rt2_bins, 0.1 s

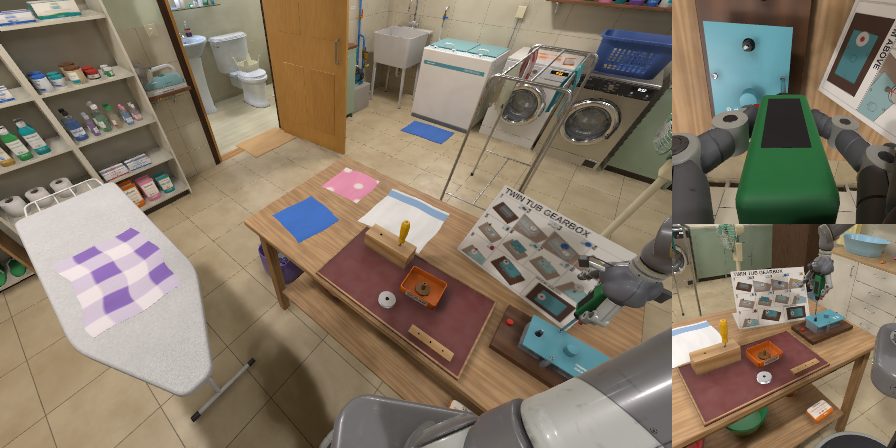R 463 -429 1011, 2 1 -100, 86 -51 1, 35, tips 0 -30 175, 30 107 171, 0 28 177, -30 106 172. Base. Camera 19 170 1680, 69 11 -71, 16 -99 0

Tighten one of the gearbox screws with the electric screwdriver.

0 128 128 128 128 128 128 221 128 128 128 128 128 128 128 128 128 128 128 128 128 128 128
